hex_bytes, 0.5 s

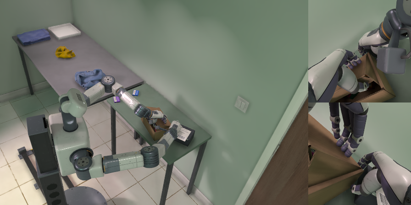R 255 1376 1358, 7 89 46, 40 -44 80, 55, tips 15 12 125, 24 82 125, 6 82 125, -10 40 66, -21 39 60. L 156 1325 1350, 22 97 11, -87 25 -43, 58, tips 15 -12 124, 21 -85 125, 4 -86 125, -12 -83 122, -27 -82 111. Base. Camera 2242, 6 64 77, 100 -9 0

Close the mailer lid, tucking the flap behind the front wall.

8008008008008008006B680080080080080080080080080080080080080080080080690D8BD6867F380232D7FD8727FF8017B27FF8007BF7FC7FF7B48007FA7897E0800800800
